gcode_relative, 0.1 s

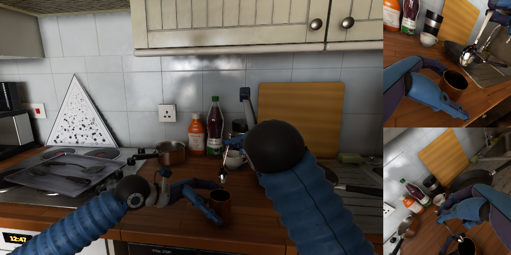R 753 -213 1134, 71 63 -31, 61 -77 -19, 0, tips 15 35 144, 24 48 142, 7 48 143, -9 36 58. L 725 -192 959, -12 -91 -41, -99 14 0, 91, tips 15 12 144, 24 -94 142, 6 -94 142, -9 -31 71. Camera 218 -199 1321, 95 15 -27, 15 -99 -2

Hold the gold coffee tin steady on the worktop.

T1 G91 G1 X-0.7 Y-0.3 Z-3.5
T2 G91 G1 X-0.3 Y-2.1 Z-0.9 A0.0 B0.0 C0.0 S89.2
T2 M100 (thumb) -0.1 -1.2 -1.0
T2 M100 (index) 0.0 1.6 0.0
T2 M100 (middle) 0.0 2.2 0.0
